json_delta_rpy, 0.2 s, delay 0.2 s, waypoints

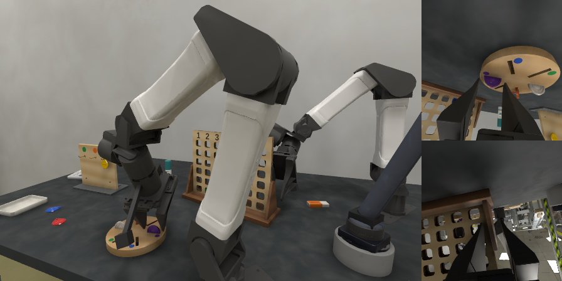R 215 22 60, -38 79 -48, -90 -43 1, 34. L 275 360 38, 37 -34 -86, 66 75 -1, 46. Camera -186 465 317, 86 -49 -17, -49 -87 0

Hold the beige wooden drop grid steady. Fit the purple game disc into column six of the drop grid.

{"right": {"position": {"x": 1.0, "y": 1.7, "z": 0.0}, "rotation": {"roll": 0.1, "pitch": 0.0, "yaw": 0.1}, "grip": 0.46}, "left": {"position": {"x": 0.0, "y": 0.0, "z": -2.0}}}
